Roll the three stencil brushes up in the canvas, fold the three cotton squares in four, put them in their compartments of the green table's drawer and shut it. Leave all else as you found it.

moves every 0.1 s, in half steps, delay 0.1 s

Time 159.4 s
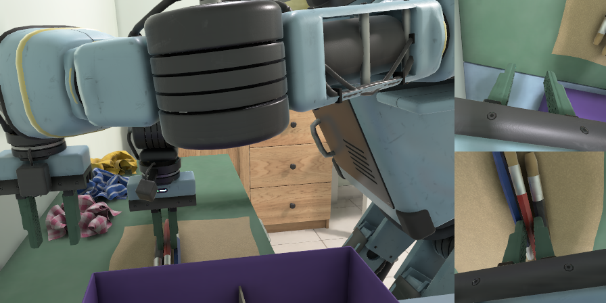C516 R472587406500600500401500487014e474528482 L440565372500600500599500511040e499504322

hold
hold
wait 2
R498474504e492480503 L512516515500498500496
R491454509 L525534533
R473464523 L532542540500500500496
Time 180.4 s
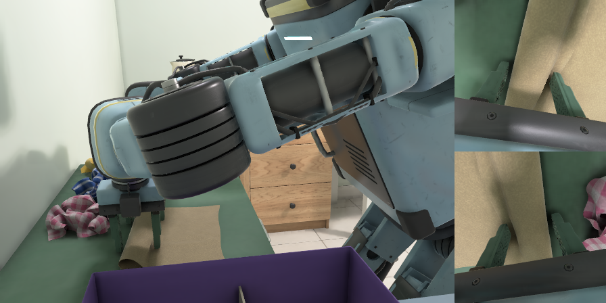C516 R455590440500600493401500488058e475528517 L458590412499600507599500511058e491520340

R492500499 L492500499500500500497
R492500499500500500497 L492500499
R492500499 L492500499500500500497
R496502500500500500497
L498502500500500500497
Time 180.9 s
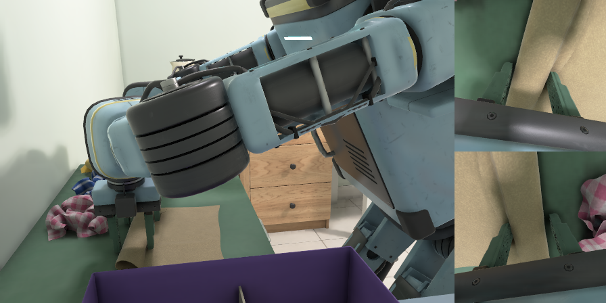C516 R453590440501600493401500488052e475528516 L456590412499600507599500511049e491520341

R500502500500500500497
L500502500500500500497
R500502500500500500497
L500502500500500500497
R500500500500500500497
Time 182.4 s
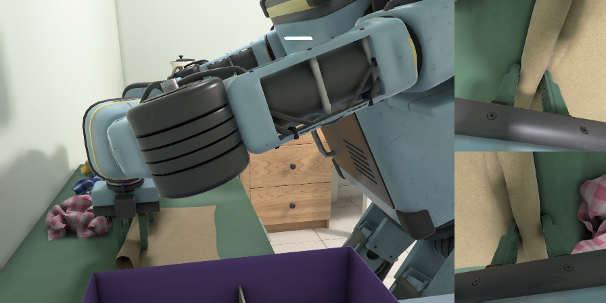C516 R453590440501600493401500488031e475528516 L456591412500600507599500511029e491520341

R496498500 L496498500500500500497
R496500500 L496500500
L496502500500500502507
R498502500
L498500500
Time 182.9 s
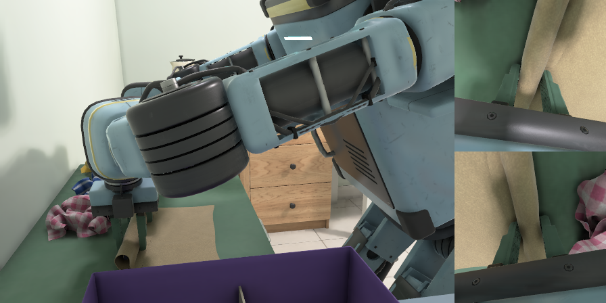C516 R452590440501600493401500488028e475528516 L455591412499600507599500511029e491520341

hold
hold
hold
R498498500498500514500 L500498500498500514500
R498496500497500528500 L500496500497500528500e503488486
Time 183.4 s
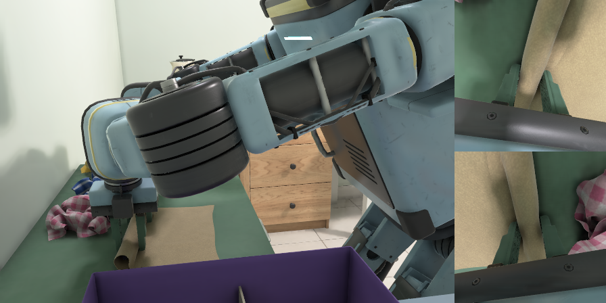C516 R452590440501600493401500488028e475528516 L454591412499600507599500511029e491520341

R502496500496500534500 L502494500496500534500
R502498502496500534500 L500496500496500534500
R500498502496500534500 L500496500496500534500
R500498502498500534500e503502510 L502496498494500534500
R502498502498500534500 L502496498494498534500
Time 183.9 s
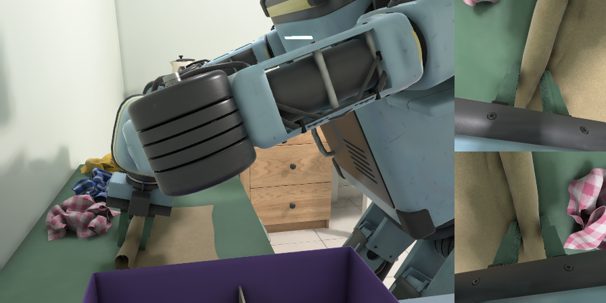C516 R452589439472595489405471489028e476529521 L455589412470595504595530510029e492519337

R502500502496500534500 L502498500497500532500
R502500502496500534500 L502498500496500534500
R502500502498500534500 L502498498496500534500
R500502502498500534500 L502498500496500534500e501516508
R502502502496500534500 L502498498494500534500
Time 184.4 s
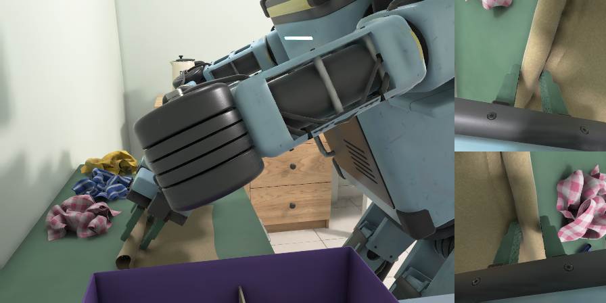C516 R453587439441580486421440491028e478532522 L456587412439580501579560509029e494523337

R502502502496500534500 L502498500494500534500
R502502502498500534500 L502498500496498534500
R504502502498500536500e507522489 L504500498496498534500
R504502502498500536500 L504500498494500534500
R504502502496500534500 L504500498494500534500e502522522
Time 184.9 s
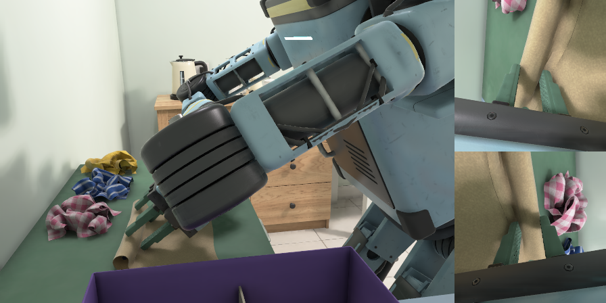C516 R454585440421559483441419493027e480537521 L457586412419559498559580507028e494528340

R504502502497502530500 L504500500495500532500
R502504500500502520500 L502500500496500520500
R500506500501500508500
R498506502
hold
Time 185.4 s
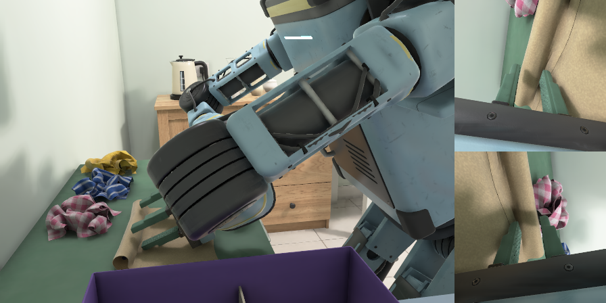C516 R455585440410540482460408496027e482541519 L458585412409540497540591504029e495532344

R496506502502500496506 L498502498500500498505
R494504501504502484500 L494500497501500486500
R490502501505502470512 L492502497503498472508
R488506501504500464500 L490502499504498466500
R490510501504500464506e487472511 L490506499504500464505e494470481
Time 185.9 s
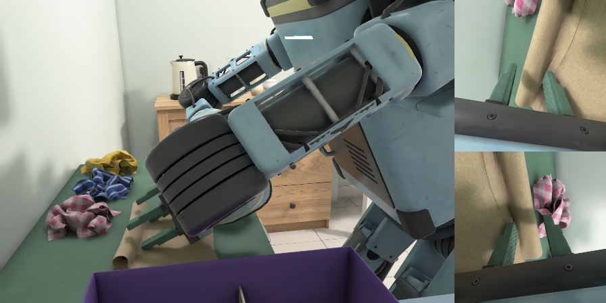C516 R454584439414549483451413495038e481539520 L457584412413549497548587506039e494530342

R490508501506500462500 L490506499504502462500e494466483
R490512501506500462500 L490508499504500462500
R492512501504502462500 L492508497504500464500
R494512501504502462500 L494508499504500464500
R494512501504500464500 L494510499506500464500
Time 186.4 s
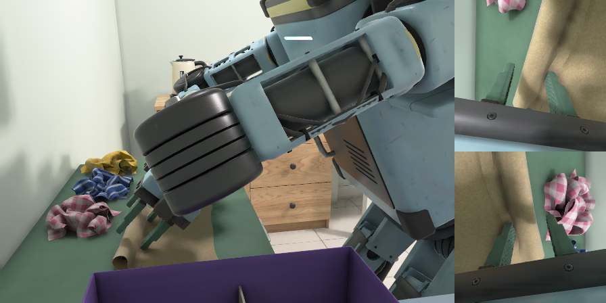C516 R452585439434574485427433492044e478532522 L455585412433574499574567508043e493523338

R496512502504500464500 L494510499506500466500
R496512502504500464500 L496510500504500466500
R496512500504500464500 L496510500504500466500e494482503
R498512500504500464500 L496510500504500466500e493484505
R498512500504500464500 L496510500504500466500e493490507
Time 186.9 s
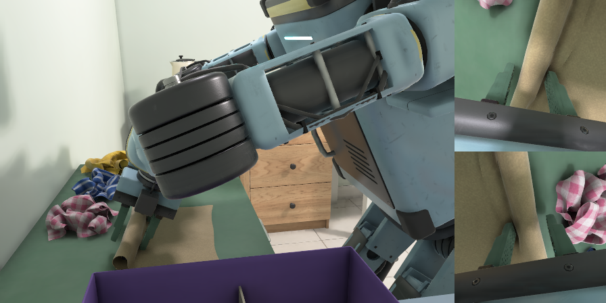C516 R451587439461591488409459490044e476529521 L453588411460592502591540510043e492518337

R498512500504500464500e490490483 L498510500504500466500
R500510500504500464500 L500510500504500466500
R500510500504500464500 L500510500506500466500
R500508500503500468497 L500508500505500468497
R502506498502500480500 L502504500502500480500
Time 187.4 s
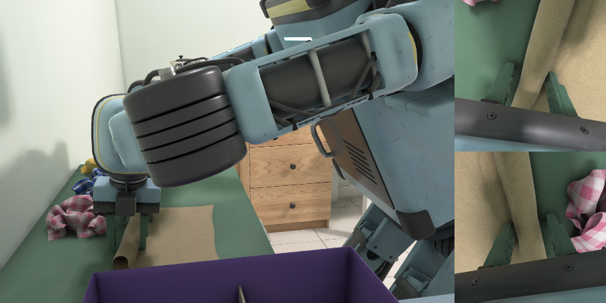C516 R450590439492599492401491489044e474527517 L453590411491599506599509511044e490518340

R506502499 L506502501501500494497
R508500501500500500497 L508502501
R508500503 L508502501500500500497
R506502503500500500497 L506500501
R504502500 L504500500500500500497
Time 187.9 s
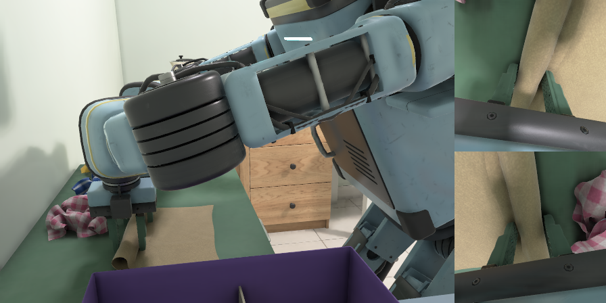C516 R452590439501600493401500489035e474527516 L454591412499600507599500511034e490519341

R502500500500500500497
L502500500500500500497
R500500500500500500497
L500502500500500500497
R500502500500500500497
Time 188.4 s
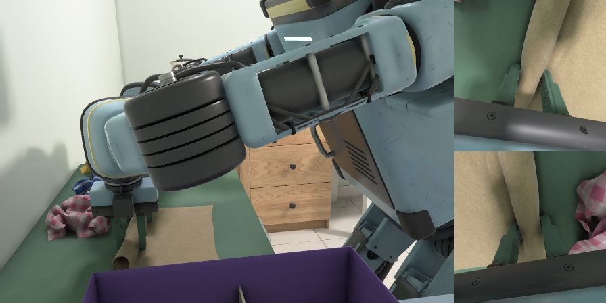C516 R452590440501600493401500489029e474527516 L455591412499600507599500511028e490519341

hold
R500502500500500500497
L498500500500500500497
hold
R502500500500500502500 L498500500500500504500
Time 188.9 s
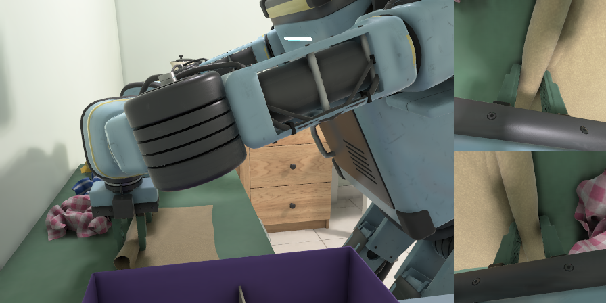C516 R452590440501600493401500489027e474527516 L455591412500600507599500511027e490519341

R502498500498500516500 L498498500498500516500
R500498500497498530500 L500496500497498530500
R500496500496498536500 L500494498496498538500e506488485
R502496500496500538500 L500494500496500538500
R502498502496500538500 L500496500496500538500
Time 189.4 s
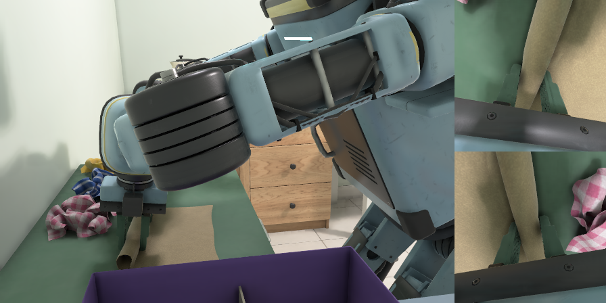C516 R452589439479597491403478489027e475527520 L455589412478597505597522511027e492517338

R502498502496500536500 L502496500496500536500
R502498502498500536500 L502496500496498536500
R502500502498500536500 L500496500494498538500
R502500502498498538500e506514503 L502496498494500538500
R502500502498498538500 L502496500496500538500
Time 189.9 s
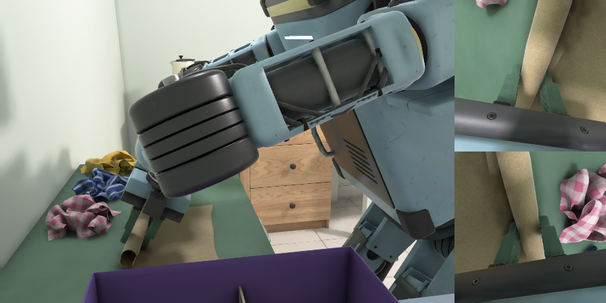C516 R453587439451586487414449491027e477530522 L456588412449586501586551509027e493519337

R502500502496500536500 L502496500496500538500e501520510
R504500502496500536500 L502496498496500538500
R502498502498500538497 L502496500496498538497
R504498500498500538500 L506496501496498536500
R504498500496500538497 L506496501494500536500
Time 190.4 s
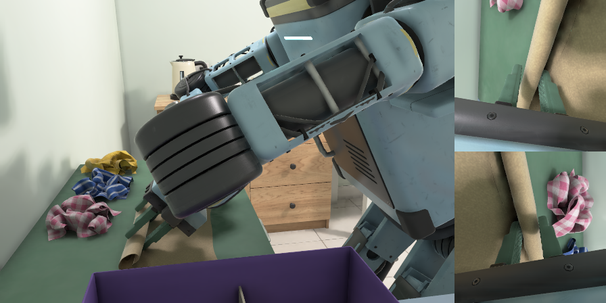C516 R454586440425564484436423493021e479535521 L456586412423563499563577507024e493526340

R504496500496500534500e507520487 L506496501494500534500e500522522
R502498500498500520500 L504498500498500520500
hold
L498500500
R500500500 L500500500
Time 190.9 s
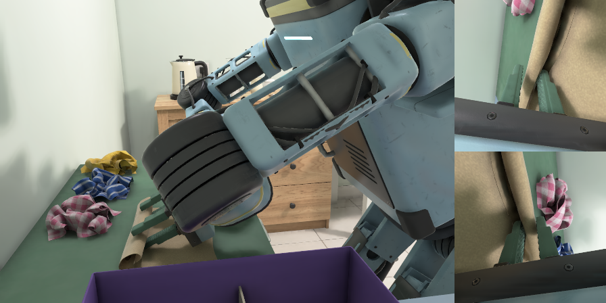C516 R455585440412545483455411495018e481540519 L458586412411545497544589505021e493530344

hold
hold
hold
hold
R506502501500500498504 L506502501500500498500
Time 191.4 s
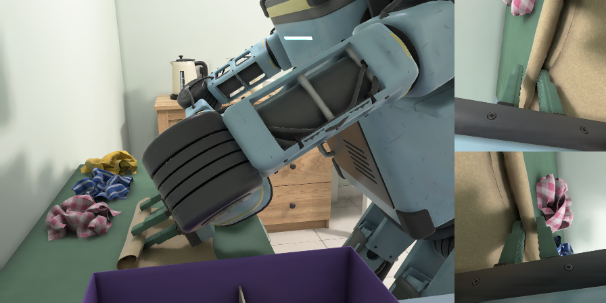C516 R455585440412545483455411495018e481540519 L458586412411545497545589505021e493530344

R514502502501500494500 L512502501501500494500
R518502502501500488500 L516502502501500488500
R518502504502500484500 L518502502502500484500
R520502502502500478500 L520500502502500478500
R520498502503500472500 L520498504503500474500
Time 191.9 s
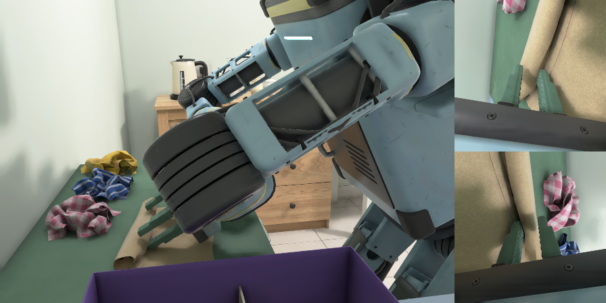C516 R459586440417553483447415494022e481539520 L462586412415553497553584506021e494530343

R520492502503500468500 L518490502503500468500e496476485
R516484502504502464497e487472507 L516484502504500464497e494466481
R506476501504502462500 L506476501504500462500e496462479
R496470498504500466497 L496472500506500466500e498462482
R496482500502500478500 L496482500504500478497
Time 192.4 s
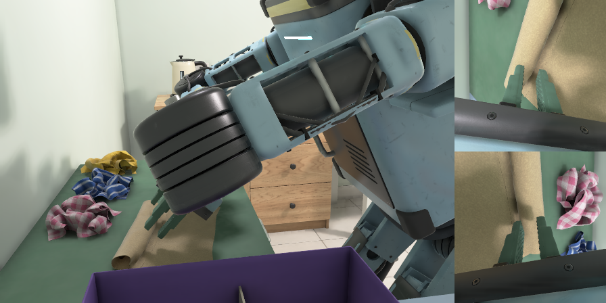C516 R462581441437577486423436492016e479534522 L465582413436577500576564509018e493523338

R500494500501500492497 L498494500
L500500500500500498497
R500500500500500500497
hold
hold
